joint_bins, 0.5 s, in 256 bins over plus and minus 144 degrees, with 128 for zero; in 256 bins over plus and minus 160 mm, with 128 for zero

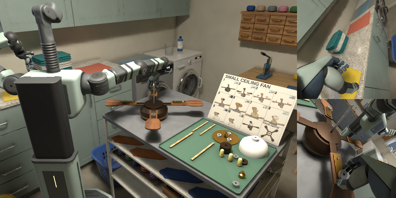R joints 103 43 11 24 -24 -113 -137, 466 -500 118, 0 -1 -100, -61 79 -1, 31, tips 12 17 105, 18 61 105, 3 61 105, -11 62 102. L joints 170 62 44 123 79 -9 -28, 424 329 284, 0 0 -100, -99 -17 0, 48, tips 13 -9 104, 17 -70 106, 4 -70 105, -10 -71 103. Torso joints 726. Base. Camera -998 -497 712, 91 2 -42, 2 -100 -1

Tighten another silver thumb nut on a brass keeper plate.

128 128 128 127 128 128 127 22 128 128 128 128 123 128 128 122 128 128 122 128 128 128 128 128 128 128 128 152 128 128 128 128 128 128 128 128 128 128 128 128 128 128 128 128
